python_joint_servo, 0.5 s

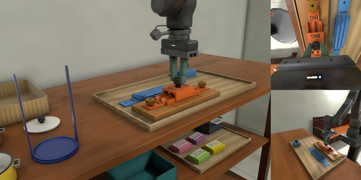R joints -13 39 90 0 51 97, 546 49 98, 0 0 -100, 99 11 0, 28. Torso joints 444. Camera -15 535 322, 81 -47 -33, -52 -86 -4
arm.servo_j([-0.235, 0.687, 1.565, -0.002, 0.886, 1.701])
arm.gripper.move(0.028)
torso.move(0.444)

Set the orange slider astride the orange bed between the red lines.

arm.servo_j([-0.234, 0.688, 1.565, -0.003, 0.884, 1.700])
arm.gripper.move(0.046)
